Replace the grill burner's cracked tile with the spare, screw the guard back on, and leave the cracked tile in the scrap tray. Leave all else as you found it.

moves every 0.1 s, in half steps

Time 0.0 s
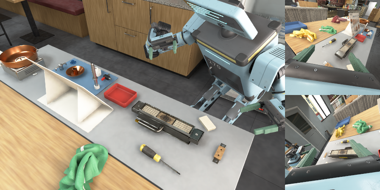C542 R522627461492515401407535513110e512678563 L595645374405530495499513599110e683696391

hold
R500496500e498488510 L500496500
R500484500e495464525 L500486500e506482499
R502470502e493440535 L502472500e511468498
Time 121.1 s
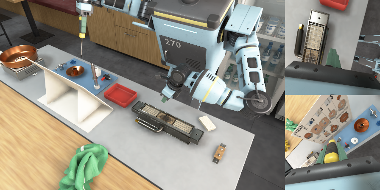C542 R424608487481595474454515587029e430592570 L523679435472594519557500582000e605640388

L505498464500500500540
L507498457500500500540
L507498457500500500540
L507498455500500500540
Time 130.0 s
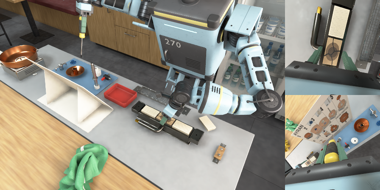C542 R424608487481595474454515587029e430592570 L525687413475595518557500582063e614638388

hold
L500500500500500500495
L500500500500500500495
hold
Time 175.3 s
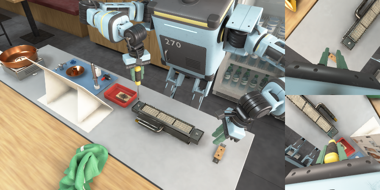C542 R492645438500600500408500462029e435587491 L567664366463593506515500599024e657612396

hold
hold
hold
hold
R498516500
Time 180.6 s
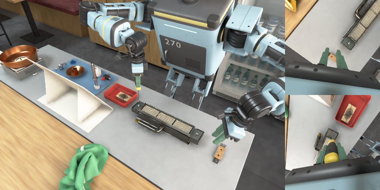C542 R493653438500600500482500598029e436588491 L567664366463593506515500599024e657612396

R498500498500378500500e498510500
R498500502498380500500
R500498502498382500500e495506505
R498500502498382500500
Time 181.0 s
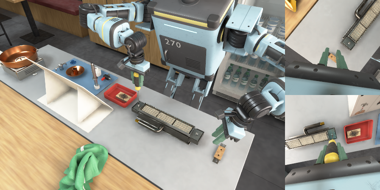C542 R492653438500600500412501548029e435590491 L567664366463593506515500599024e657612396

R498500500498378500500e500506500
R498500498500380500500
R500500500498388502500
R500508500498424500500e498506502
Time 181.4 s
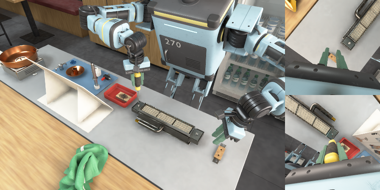C542 R492653438500600499405500467029e435592491 L567664366463593506515500599024e657612396

R500514500500476500500
R500510498502540500500
R500506502502590500500
R500506502502616500500e500496500
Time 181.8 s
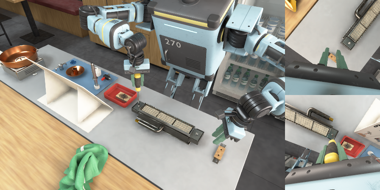C542 R492654438501600499400501504029e435593491 L567664366463593506515500599024e657612396

R499506504502622500500
R500506500504622501500
R500506500504622501500e505492495
R500506500504622501500
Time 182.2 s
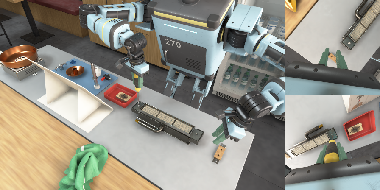C542 R493654438501600499440501580029e435591491 L567664366463593506515500599024e657612396

R499506504502622500500
R499506504502622500500e505490497
R502506500504622501500
R502506500504622501500
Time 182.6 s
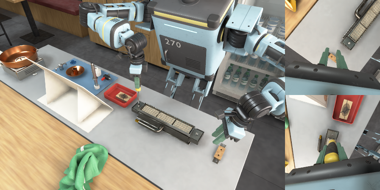C542 R493654438500600499524501597029e435589491 L567664366463593506515500599024e657612396

R498506500504624499500e505494495
R498506500504622499500
R500506502502620498500e505492497
R502506502502622500500
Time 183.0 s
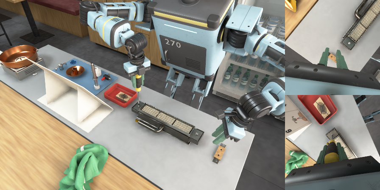C542 R493654438500600499590500543029e436587490 L567664366463593506515500599024e657612396

R500506502502622498500e502490500
R500506502502622498500
R500506500502622498500
R500506500502622498500e505490497
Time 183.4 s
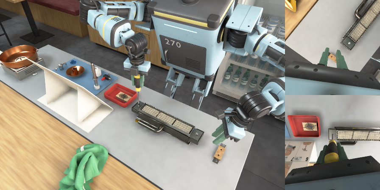C542 R493654437500600499590500456029e436585490 L567664366463593506515500599024e657612396

R500506500502622498500
R498506500502622498500e504488499
R498506500502616498500
R498504502500578498500
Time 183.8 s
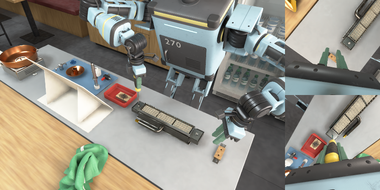C542 R492654437500600500528500404029e437582490 L567664366463593506515500599024e657612396

hold
hold
R500504500500502500500
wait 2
R500498500
R500490500500496500500
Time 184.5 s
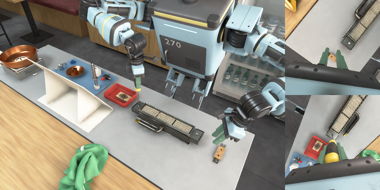C542 R492654438500600500522499402029e437582491 L567664366463593506515500599024e657612396

R500490498500456500500
R500494498500410500500e500504498
R504500501500386502500
R504500501498382502500
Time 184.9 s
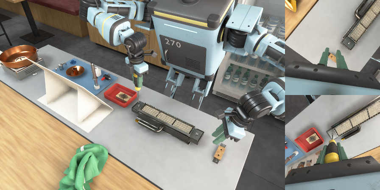C542 R492653437500600500570500428029e437583490 L567664366463593506515500599024e657612396

R500502502498380500500e498512500
R498500500500382500500
R500498500500380500500
R502500498500380500500e498510498
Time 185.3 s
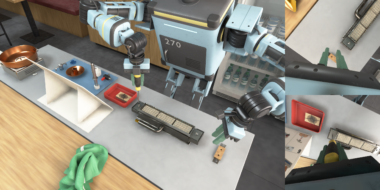C542 R493653437500600500600500509029e436586490 L567664366463593506515500599024e657612396

R500500502498382500500
R502500502498380502500e495508503
R502500502498380502500
R500500500500380500500e498508500
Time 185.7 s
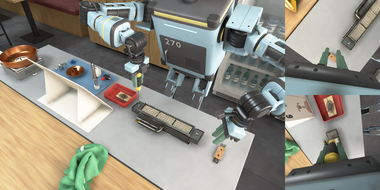C542 R493653438500600499556500583029e436588490 L567664366463593505515500599024e657612396

R500502502500380500500
R498500502498380500500e498510502
R500500502498380500500
R500500502498380500500e500506500
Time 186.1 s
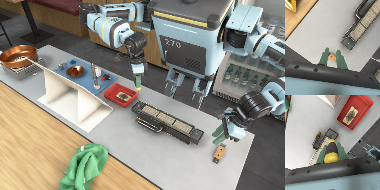C542 R492653438500600500472500596029e435591491 L567664366463593506515500599024e657612396

R498500500498380500500
R498498500498378500500e500504500
R498500502498380500500
R500500502498380502500
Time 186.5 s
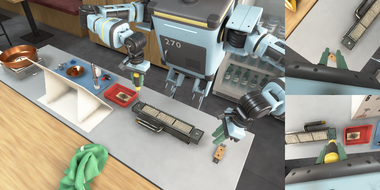C542 R492653438501600500407501537029e435592491 L567664366463593506515500599024e657612396

R502500500498382502500e500506498
R501500496500386500500
R500506498500426500500 L500500500
R500514500500474500500
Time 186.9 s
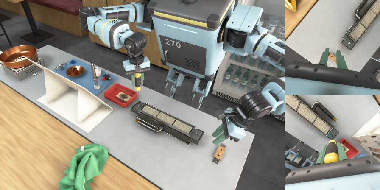C542 R492653438500600500407500464029e435594490 L567664366463593506515500599024e657612396

R500512502500536500500e497500504
R500508502502586500500e500494500
R500508502502610500500e502494498
R500508500504618501500e503494496
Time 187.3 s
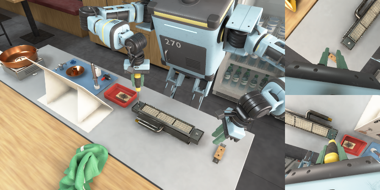C542 R493654438501600499401501513029e435593491 L567664366463593506515500599024e657612396

R500508500504622501500
R500506502502622500500
R500506502502622500500e500496500
R497506504502622498500
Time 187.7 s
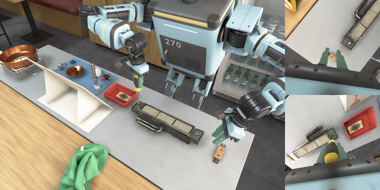C542 R493654438501600499447501585029e435592491 L567664366463593506515500599024e657612396

R500506500504622501500
R502506500504620501500e506494493
R502506500504622501500
R498506500504622499500e502490498
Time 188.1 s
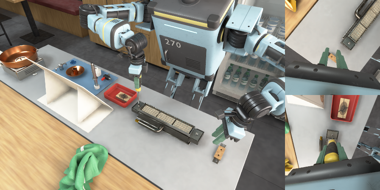C542 R493654438500600499533501594029e435591490 L567664366463593506515500599024e657612396

R500506502502620498500
R498506502502622498500
R498506500504622499500e502494498
R500506500504622499500
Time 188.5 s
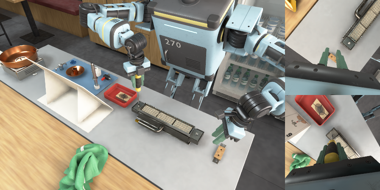C542 R492654437501600499594500534029e435589490 L567664366463593506515500599024e657612396

R502506500504622501500
R498506502502622498500e502490500
R498506500502622498500
R498506500502624498500
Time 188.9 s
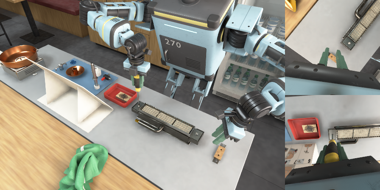C542 R492654437500600500586499448029e436587490 L567664366463593506515500599024e657612396

R502506500502622500500e502492498
R497506504500618498500
R498500502500580498500
R498492500
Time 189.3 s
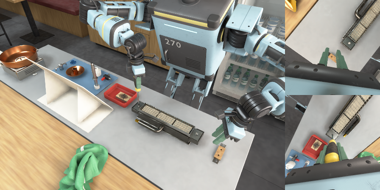C542 R492654438501600499525499403029e436586491 L567664366463593506515500599024e657612396

R500490500500470500500e505494497
R504494499500414502500e500500498
R504498499500388502500
R500500498500382500500e496510501
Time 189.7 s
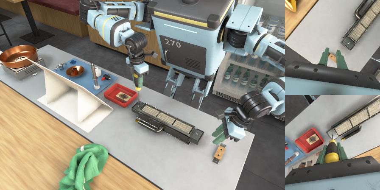C542 R493653437500600500568500427029e436586490 L567664366463593506515500599024e657612396

R500502502498380500500
R500500502498380500500e498508502
R500500498500380500500
R500500498500382500500
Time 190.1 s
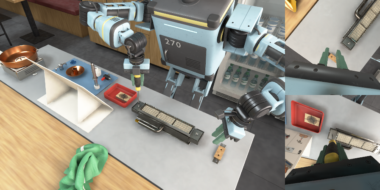C542 R492653437501600500600499507029e436588490 L567664366463593506515500599024e657612396

R500500502498380500500e498508502
R503498505498378502500
R503500505498380502500
R500502502498380500500e498508502
